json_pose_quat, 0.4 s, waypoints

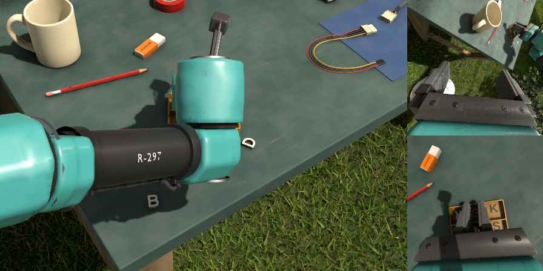R 868 0 29, 26 61 -74, 92 -39 0, 14. L 456 229 188, 64 -15 -75, 35 -82 46, 94. Camera 623 -496 606, 28 56 -78, 91 -41 3
{"right": {"position": [0.868, 0.000, 0.029], "rotation": [0.197, -0.779, -0.515, -0.299], "gripper": 0.014}, "left": {"position": [0.456, 0.229, 0.188], "rotation": [0.170, 0.903, 0.249, 0.307], "gripper": 0.094}}

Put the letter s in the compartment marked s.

{"right": {"position": [0.868, 0.000, 0.023], "rotation": [0.197, -0.779, -0.516, -0.298], "gripper": 0.015}}
